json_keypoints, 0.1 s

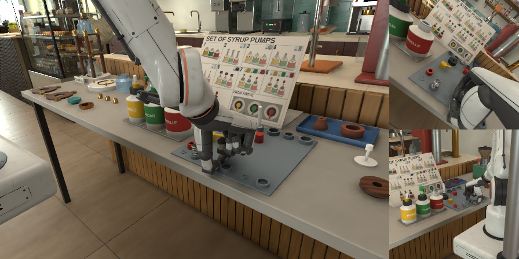R 467 -308 0, 6 -1 -100, 100 -5 6, 0, tips 24 51 154, 26 80 156, 9 63 92, -14 59 82, -31 58 74. Base. Camera 19 -576 338, 73 55 -41, 59 -81 -4
{"arm": {"points": [460.6, -307.7, 120.0, 457.4, -307.8, -0.4, 477.3, -308.7, 0.7], "thumb": [24.2, 50.9, 153.5], "index": [25.9, 80.3, 156.0], "middle": [9.4, 62.7, 92.1], "ring": [-14.3, 59.2, 82.2], "little": [-30.7, 58.3, 74.3]}, "base": [0.0, 0.0, 0.000]}

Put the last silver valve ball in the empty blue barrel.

{"arm": {"points": [460.8, -307.9, 124.3, 457.6, -308.0, 4.0, 477.5, -308.9, 5.1], "thumb": [24.8, 52.9, 152.6], "index": [26.4, 78.4, 154.9], "middle": [9.4, 62.7, 92.3], "ring": [-14.1, 58.7, 82.4], "little": [-29.9, 57.8, 74.6]}}
